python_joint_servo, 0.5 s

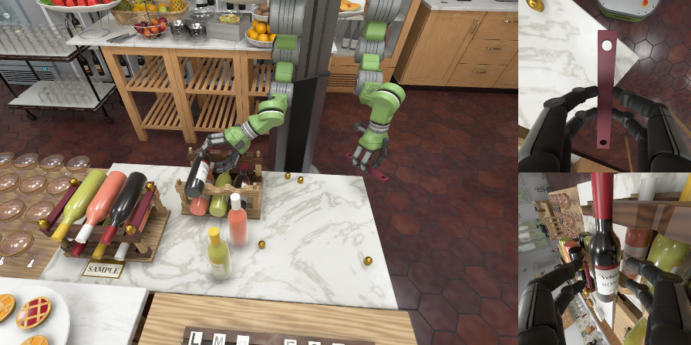R joints 32 -30 54 91 101 102 35, 322 -569 195, -8 -82 -57, 27 54 -80, 62, tips 18 -39 147, 18 39 147, -18 40 147, -18 -39 146. L joints -32 4 51 61 123 141 75, 503 -56 146, 12 -3 -99, -15 99 -5, 15, tips 18 16 144, 18 -15 144, -18 -15 144, -18 16 144. Torso joints 741. Base. Camera 979 -653 809, -64 25 -73, 36 93 0
right.servo_j([0.565, -0.519, 0.935, 1.595, 1.758, 1.786, 0.605])
right.gripper.move(0.062)
right.move_thumb(0.018, -0.039, 0.147)
right.move_index(0.018, 0.039, 0.147)
right.move_middle(-0.018, 0.040, 0.147)
right.move_ring(-0.018, -0.039, 0.146)
left.servo_j([-0.559, 0.078, 0.889, 1.062, 2.145, 2.465, 1.306])
left.gripper.move(0.015)
left.move_thumb(0.018, 0.016, 0.144)
left.move_index(0.018, -0.015, 0.144)
left.move_middle(-0.018, -0.015, 0.144)
left.move_ring(-0.018, 0.016, 0.144)
torso.move(0.741)
base.move(0.000, 0.000, 0.000)

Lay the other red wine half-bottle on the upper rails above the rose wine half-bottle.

right.move_ring(-0.018, -0.040, 0.146)
left.servo_j([-0.687, 0.504, 0.433, 0.800, 2.389, 2.147, 1.623])
left.gripper.move(0.000)
left.move_thumb(0.018, -0.014, 0.126)
left.move_index(0.018, 0.028, 0.114)
left.move_middle(-0.018, 0.028, 0.114)
left.move_ring(-0.018, -0.028, 0.114)
